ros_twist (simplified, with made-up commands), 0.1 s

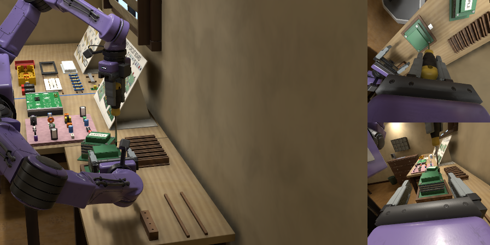R 380 -99 922, 2 100 0, 100 -2 0, 94. L 422 41 1040, 0 0 -100, 76 65 0, 31. Base. Camera 120 -1618 1591, 28 90 -35, 96 -29 2

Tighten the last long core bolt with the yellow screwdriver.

right_twist: {linear: {x: 0.000, y: 0.000, z: 0.000}, angular: {x: 0.00, y: 0.00, z: 0.00}}
right_gripper: {position: 0.094}
left_twist: {linear: {x: 0.009, y: 0.000, z: -0.008}, angular: {x: 0.00, y: 0.00, z: 2.15}}
left_gripper: {position: 0.000}
cmd_vel: {linear: {x: 0.000, y: 0.000}, angular: {z: 0.00}}
